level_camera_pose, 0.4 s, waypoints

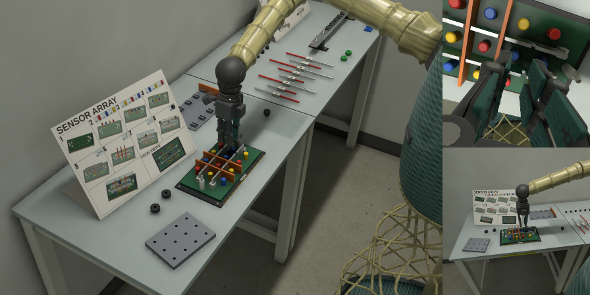R 33 933 1182, -1 100 0, 51 1 86, 21. Camera 1058, 1 64 77, 100 -1 0
R508733546499600500551501586021

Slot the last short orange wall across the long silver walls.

R506732583499600499552501585021
